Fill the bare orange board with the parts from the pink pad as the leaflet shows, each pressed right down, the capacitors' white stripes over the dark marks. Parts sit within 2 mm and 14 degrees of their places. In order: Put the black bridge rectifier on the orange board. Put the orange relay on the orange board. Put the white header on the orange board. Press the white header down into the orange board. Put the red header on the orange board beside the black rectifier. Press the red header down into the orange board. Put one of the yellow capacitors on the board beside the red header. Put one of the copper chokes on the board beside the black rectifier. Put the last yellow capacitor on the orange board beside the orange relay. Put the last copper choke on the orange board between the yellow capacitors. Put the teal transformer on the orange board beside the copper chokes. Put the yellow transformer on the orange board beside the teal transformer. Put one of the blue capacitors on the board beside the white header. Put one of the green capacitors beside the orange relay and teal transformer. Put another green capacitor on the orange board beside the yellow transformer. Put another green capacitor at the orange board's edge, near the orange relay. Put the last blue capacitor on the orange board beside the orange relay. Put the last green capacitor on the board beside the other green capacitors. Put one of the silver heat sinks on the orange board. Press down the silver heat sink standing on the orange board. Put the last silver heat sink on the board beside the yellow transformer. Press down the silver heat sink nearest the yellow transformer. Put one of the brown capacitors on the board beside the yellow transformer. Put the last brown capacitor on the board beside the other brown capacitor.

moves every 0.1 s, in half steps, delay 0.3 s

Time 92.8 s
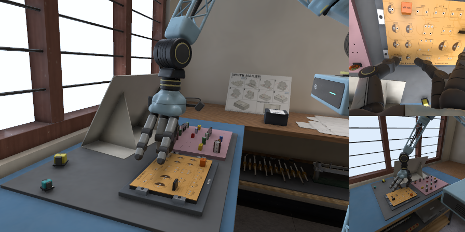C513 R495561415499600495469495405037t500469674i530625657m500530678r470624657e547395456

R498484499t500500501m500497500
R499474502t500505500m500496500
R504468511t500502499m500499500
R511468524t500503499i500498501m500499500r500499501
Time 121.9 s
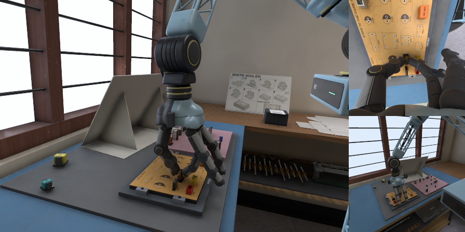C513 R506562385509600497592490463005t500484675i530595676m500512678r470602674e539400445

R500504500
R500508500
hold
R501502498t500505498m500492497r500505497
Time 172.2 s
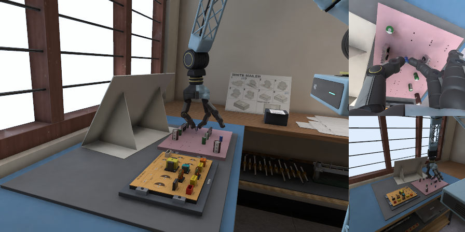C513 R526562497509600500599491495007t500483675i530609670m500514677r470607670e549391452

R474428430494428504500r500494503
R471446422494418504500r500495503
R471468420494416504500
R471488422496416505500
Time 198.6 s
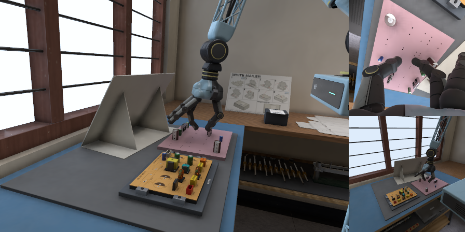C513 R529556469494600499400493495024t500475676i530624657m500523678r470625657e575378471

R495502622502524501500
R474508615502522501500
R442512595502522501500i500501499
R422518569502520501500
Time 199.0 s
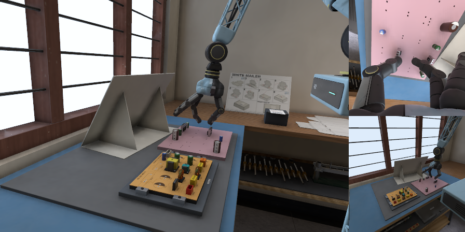C513 R534555491493600500401493509024t500475676i530624657m500523678r470625657e587381486

R426516535502516501500
R445510511502510501500
R473502501
R489500500
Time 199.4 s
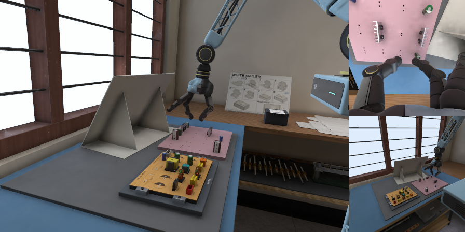C513 R524558514493600501404493526024t500475676i530625657m500523678r470625657e586389496

R498500499
hold
hold
hold
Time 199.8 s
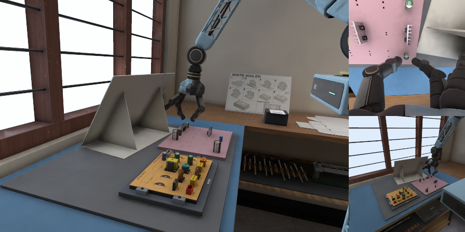C513 R517559516493600502405493531024t500475676i530625656m500523678r470625657e581392496

R501510498500502500500
R501520498
R501526498
R500524500
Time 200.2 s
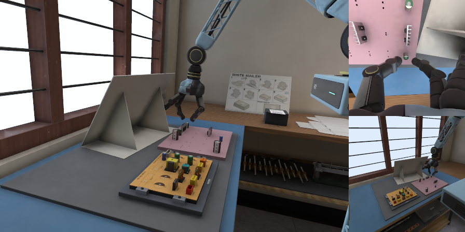C513 R517559516493600502405492531024t500475676i530625656m500523678r470625657e581392496

R500518500
R500512500t500502500m500498500
Rt500505500m500495500
hold
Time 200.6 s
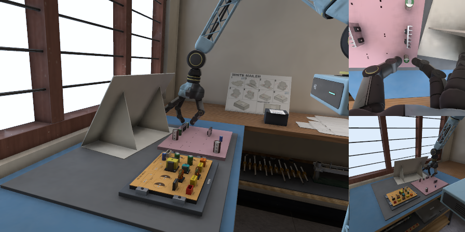C513 R517564516493600502405493531024t500475676i530625656m500523678r470625657e578395496

Rt500505500m500495500
Rt500502499i500499501m500497499
Rt500505498i500495504m500492497r500497503
Rt500508497i500493506m500488495r500493506
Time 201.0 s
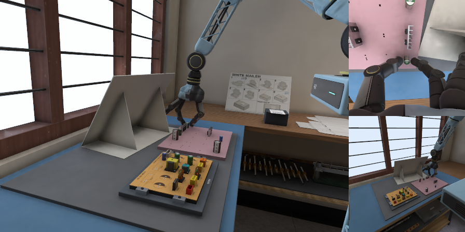C513 R517565516493600502405493531017t500478676i530625656m500519678r470625657e577396497

Rt500506498i500493506m500491497r500493506
Rt500506498i500492506r500492506
R500496500i500492506r500492506
R500490500i500492506m500491497r500492506
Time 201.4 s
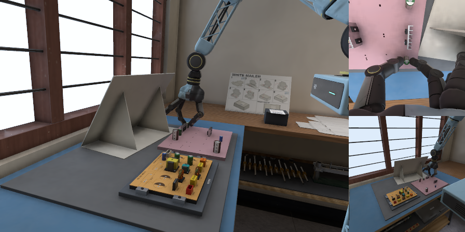C513 R517565516493600502405493531012t500481675i530622659m500516677r470623658e577396497

R500480500t500506498i500492505r500492505
R503468499i500492505r500492505
R515448500500490500500i500492505m500490497r500493504e546470500
R531434498501476498500t500507498i500492505r500493504
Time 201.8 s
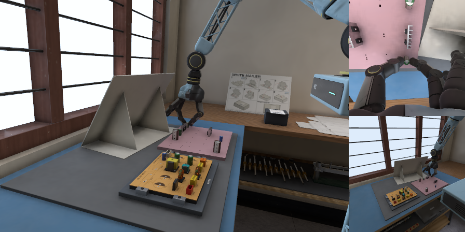C513 R517564516493600502405492531011t500481675i530612667m500516677r470612667e578395496

R559440490502452496500m500489496r500494503
R576456476502434494500t500508497m500488495r500495502
R576478450502422494500i500499500r500496502
R563492425502418494500t500509497m500487495r500496502
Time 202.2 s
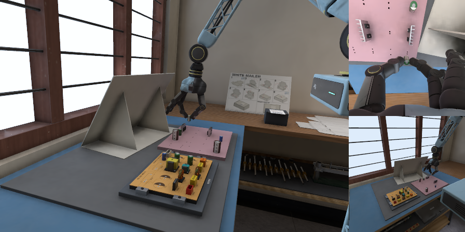C513 R519557516493600502404492527011t500481675i530604672m500516677r470604672e586389495

R538502403501416494500i500499500r500496502
R518502397501414494500i500497501e500492489
R504502395501414494500e489498491
R496502394501416494500i500497501e480502491
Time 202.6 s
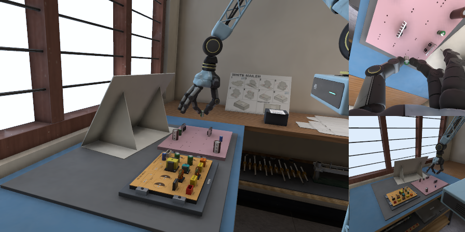C513 R534549506495600501404495473010t500482675i530599675m500515677r470598675e598381494

R485502393501418494500e475508493
R480500395498416495500e470512498
R477500396498416495500e467516501
R473500397497416497500e462522503
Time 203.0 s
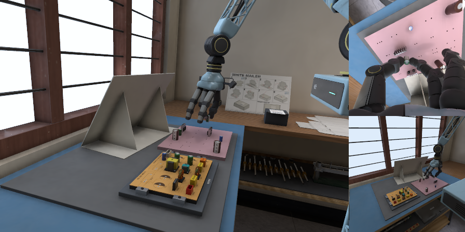C513 R537549488498600501431499428010t500482675i530596676m500515677r470595676e596380491

R471502396497416497500e456528505
R470502398495416496500e451532507
R468504397495418496500e444540508
R466510398495418496500
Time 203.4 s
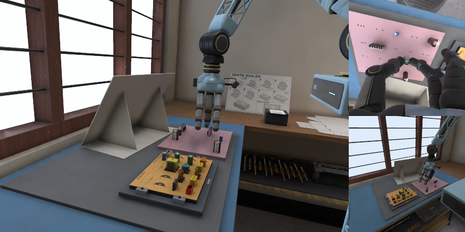C513 R532549464501600500491500400010t500482675i530595676m500515677r470595676e589383490

R463520399494416498500
R462530401493416497500
R463536403493420497500e418574499
R465534411494426499500e422572494
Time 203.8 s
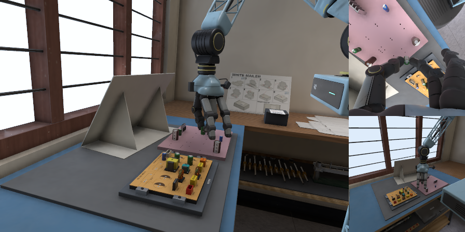C513 R526550443505600499548497413010t500482675i530595676m500515677r470595676e577390491

R473526432494444499500
R482514455496464500500
R494506480497482501500
R499502493
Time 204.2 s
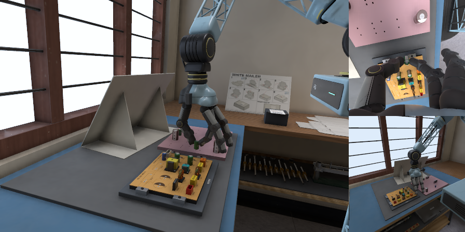C513 R518557424508600499588493453010t500482675i530595676m500516677r470595676e561405490

hold
hold
hold
R498502499
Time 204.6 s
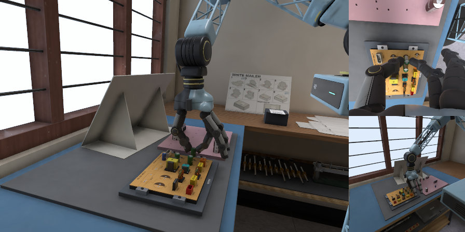C513 R516559417508600498595492469010t500482675i530595676m500515677r470595676e556409489

R499504497
R499504497
hold
hold
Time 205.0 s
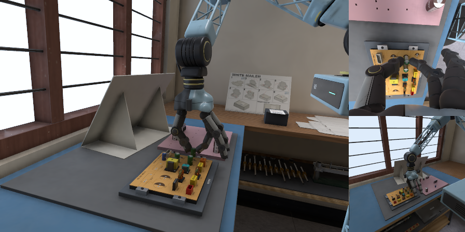C513 R516559417508600498595492469010t500482675i530595676m500515677r470595676e556409489

R499502497
R499504497
R499504497
R500504500
R500506500
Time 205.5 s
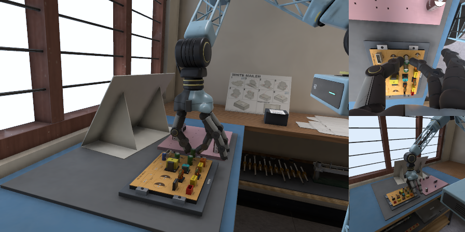C513 R516560417508600498595492469010t500482675i530595676m500515677r470595676e555410489

R500508500
hold
hold
hold
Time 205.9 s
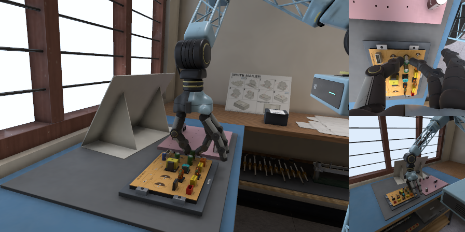C513 R516561417508600498595492469010t500482675i530595676m500516677r470595676e554410488

R500504500
R500508500
hold
R500500500t500506498m500491497
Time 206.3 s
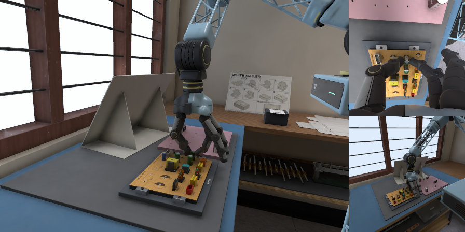C513 R516561417508600498595492469010t500482675i530595676m500516677r470595676e554411488

Rt500502499m500497499
Rt500499500m500500499
R502500501m500500499
Rt500499500m500501500
Rt500499500
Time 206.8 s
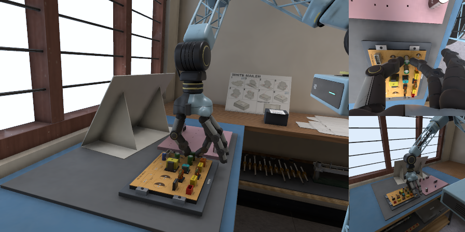C513 R516562417508600498595492469013t500481675i530595676m500517677r470595676e553411488

Rt500497500m500503500
Rt500495500m500504500
Rt500496500i500504498m500503500r500504498
Ri500515492m500502500r500516491
R500498500i500529481r500529481
R500488500t500503499i500524484m500496499r500523484
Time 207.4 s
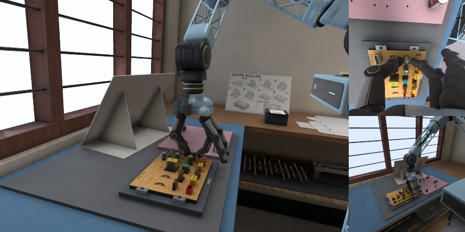C513 R516562417508600498595492469018t500478676i530595676m500520677r470595676e554411488

R502476501t500501500i500516488m500500501r500515489
R508470512500502500500t500502500i500505496m500498500r500505496
R518470529500508500500t500505499i500496503m500493498r500497503
R534480558500516500500t500499500i500501499m500501500r500501499e556474533
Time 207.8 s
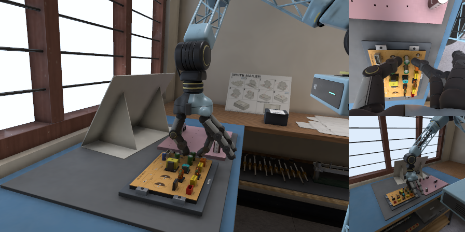C513 R516561417508600498595492469021t500476675i530619662m500521677r470619662e554410488

R548492582500522500500e570474545
R556500598500524500500e580474548
R560500602501526498500t500499501m500502501r500501499e583472545
R560500602501526498500e587474542
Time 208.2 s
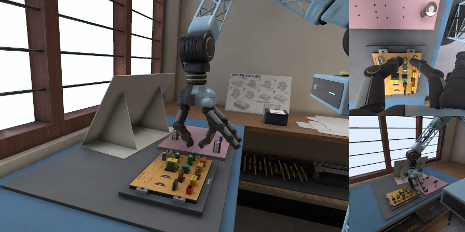C513 R519556422507600498593492464014t500479675i530621660m500517677r470622660e561405491

R560500602501526498500e588476538
R560504602500526500500e589480536
R560508602500528500500
R559516600501526498500
